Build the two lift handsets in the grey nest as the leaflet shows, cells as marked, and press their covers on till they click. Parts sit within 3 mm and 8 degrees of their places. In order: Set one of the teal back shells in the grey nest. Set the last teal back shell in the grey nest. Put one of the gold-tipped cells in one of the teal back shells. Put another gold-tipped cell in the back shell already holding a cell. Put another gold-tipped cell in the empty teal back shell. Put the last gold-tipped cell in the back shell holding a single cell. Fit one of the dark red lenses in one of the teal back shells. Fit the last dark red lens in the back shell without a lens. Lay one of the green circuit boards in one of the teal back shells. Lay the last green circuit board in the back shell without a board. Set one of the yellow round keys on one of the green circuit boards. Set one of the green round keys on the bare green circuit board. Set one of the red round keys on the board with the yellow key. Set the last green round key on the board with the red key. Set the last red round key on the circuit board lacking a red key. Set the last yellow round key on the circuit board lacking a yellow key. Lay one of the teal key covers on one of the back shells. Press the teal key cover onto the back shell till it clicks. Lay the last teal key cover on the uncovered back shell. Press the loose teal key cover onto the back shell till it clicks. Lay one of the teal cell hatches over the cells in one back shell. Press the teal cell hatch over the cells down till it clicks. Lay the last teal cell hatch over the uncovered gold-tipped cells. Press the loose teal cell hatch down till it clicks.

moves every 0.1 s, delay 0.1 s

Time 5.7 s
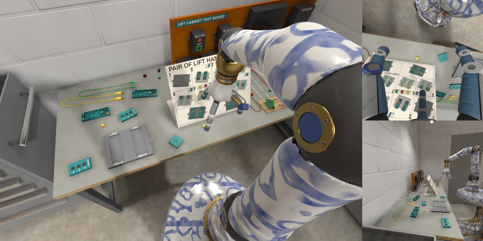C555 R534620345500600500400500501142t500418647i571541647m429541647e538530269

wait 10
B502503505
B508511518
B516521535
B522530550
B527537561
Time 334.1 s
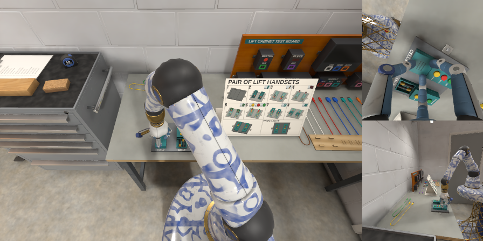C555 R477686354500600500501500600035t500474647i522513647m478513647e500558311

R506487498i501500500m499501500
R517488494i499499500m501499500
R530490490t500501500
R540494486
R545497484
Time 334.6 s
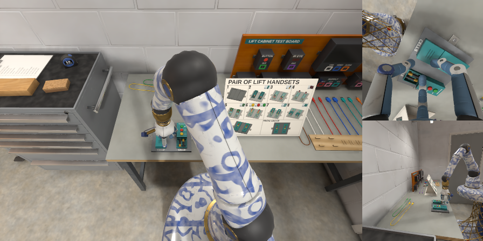C555 R486680351500600501501500600037t500473647i523513647m477513647e505552309

R547499484
R546500484
R544500485
R540500486
R534500488
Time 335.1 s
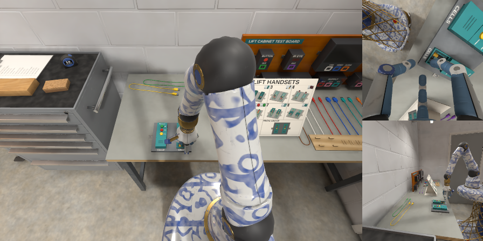C555 R510680342499600500501500600036t500474647i523513647m477513647e519545307

R526501491
R516502495
R508503498
R503502499
hold
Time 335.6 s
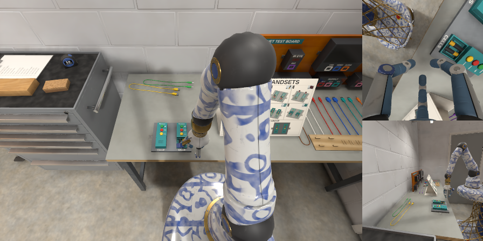C555 R520681339500600500501500600036t500474647i523513647m477513647e525544307

hold
hold
B501496500
B503488500
B505478500
B507468499
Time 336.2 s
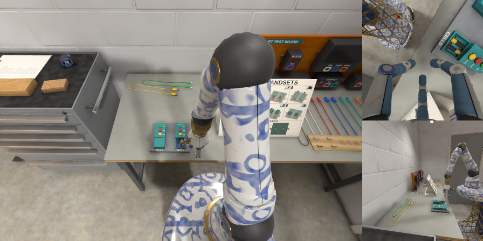C555 R520681339500600500501500600036t500474647i523513647m477513647e525544307

B508460499
B510452499
B511446500
B513440500
B514436499
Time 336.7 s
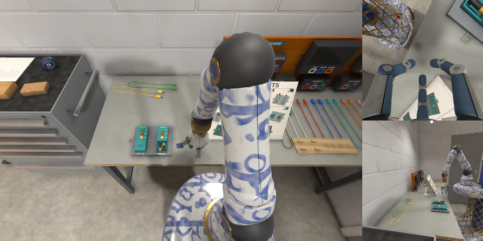C555 R520681339500600500501500600036t500474647i523513647m477513647e522544306

B514433499
B514432499
B515432499
B515433499
B514435499
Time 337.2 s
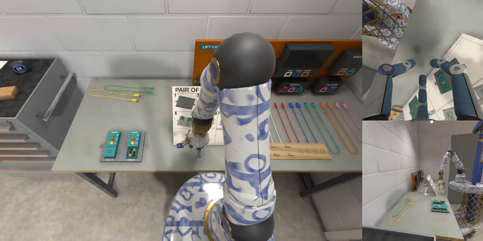C555 R520681339500600500501500600036t500474647i523513647m477513647e525544307

B513440499
B512445499
B510452499
B508459500
B507467500
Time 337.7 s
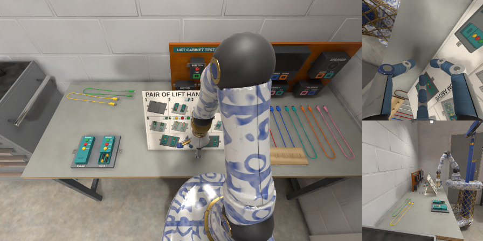C555 R520681339500600500501500600036t500474647i523513647m477513647e523544306

B505476500
B503486499
hold
hold
hold
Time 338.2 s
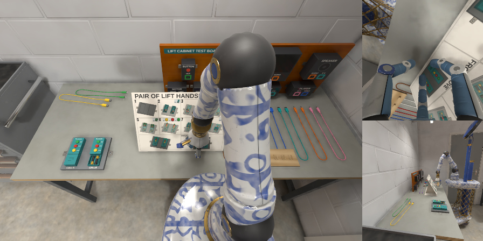C555 R520681339500600500501500600036t500474647i523513647m477513647e525544307

hold
R507500500
R515500501t500494500i505503500m495503500
R528501502t500489500i509506500m490506500
R539502503t500484500i513508500m486508500
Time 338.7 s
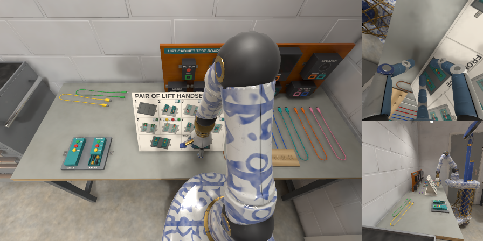C555 R525681339500600500501500600042t500471647i525515647m475514647e527544307

R548502502i511506500
R553502501t500493499
R555502498
R555503494
R554503488
